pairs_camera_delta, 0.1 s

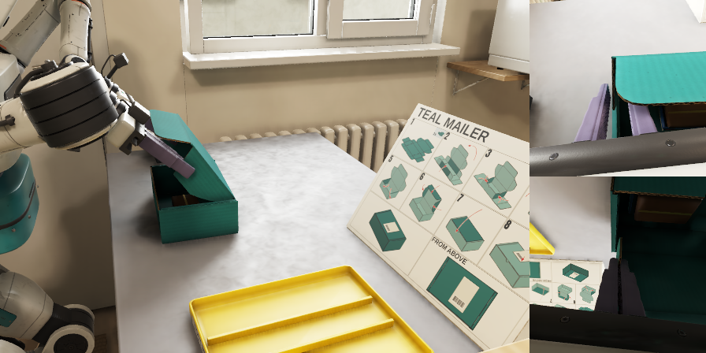R -155 -14 917, 70 56 44, -22 -42 88, 2. L -221 -95 1109, 73 48 48, 36 32 -88, 24. Base. Camera 500, 0 -92 -39

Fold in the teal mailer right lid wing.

R: position x=+0 y=+0 z=+0 rotation rx=+0.2 ry=+0.0 rz=-0.1 grip=-2 | L: position x=-19 y=-9 z=-9 rotation rx=+1.5 ry=+1.6 rz=+1.2 | base forward=+0 left=+0 turn_left=+0.0
